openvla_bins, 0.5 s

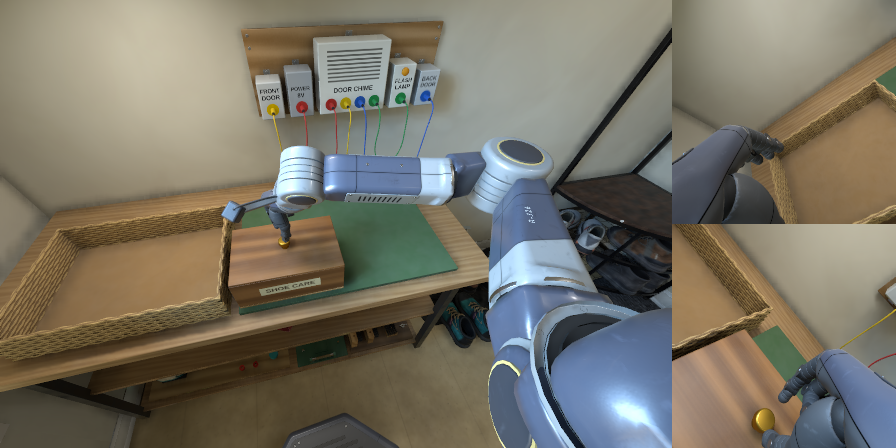R -122 14 571, 0 69 72, -55 -61 58, 18, tips 16 24 124, 16 70 125, 7 44 64, -10 42 57, -22 41 52. L -498 -4 319, 0 69 72, 29 69 -66, 96, tips 15 12 123, 21 -106 124, 4 -106 125, -13 -107 122, -28 -104 102. Base. Head -17 46. Camera 602, 0 -69 -72

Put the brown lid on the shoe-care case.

184 124 73 128 128 128 104 128 125 128 127 131 128 128 128 132 128 128 131 128 128 130 128 128 128 128 128 128 255 128 128 128 128 128 128 128 128 128 128 128 128 128 128 128 128 128 128 128 128
